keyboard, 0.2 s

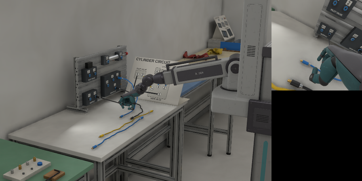R -56 770 2321, -16 97 -21, -86 -3 50, 10, tips 18 27 104, 18 68 106, 7 36 86, -9 32 78, -18 32 70. Base. Camera 809, 0 27 96, 100 0 0

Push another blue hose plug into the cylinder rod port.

> a1 f6 s10 q3 l1 x1
